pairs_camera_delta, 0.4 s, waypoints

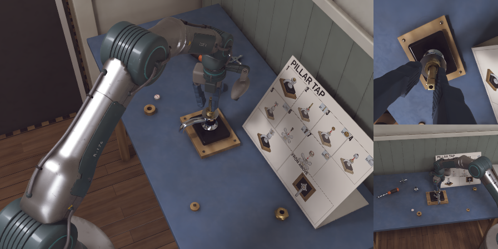R 80 -60 1404, 1 64 77, 96 22 -20, 24. Base. Camera 2000, -1 -64 -77

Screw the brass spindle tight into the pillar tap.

position x=+2 y=-2 z=+1 rotation rx=-0.3 ry=-9.0 rz=-10.7 | base forward=+0 left=+0 turn_left=+0.0
